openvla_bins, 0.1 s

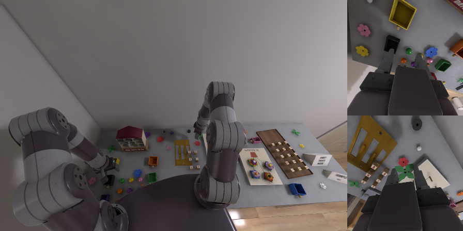R 178 140 890, -1 65 76, 55 -63 55, 44. L -359 322 723, 0 64 77, 95 -23 19, 59. Base. Head -17 50. Camera 876, 0 -64 -77

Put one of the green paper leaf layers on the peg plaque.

145 122 133 128 132 133 119 128 128 128 128 128 128 160 128 128 128 128 128
